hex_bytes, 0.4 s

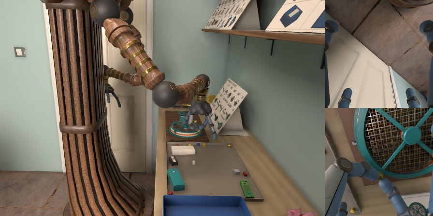R 220 560 1313, 0 100 0, 83 0 56, 7, tips 0 -13 163, 127 0 172, 0 14 163, -127 0 172. L -441 611 1897, 0 100 0, -1 0 -100, 195, tips 0 110 179, 110 0 179, 0 -110 179, -110 0 179. Base. Camera 611, 1 31 95, 100 -2 0

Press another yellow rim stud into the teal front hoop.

7FE803811800800800F298007C7810800800800800858823800800800800800800800800800000800800800800800800800800800800800800800800800
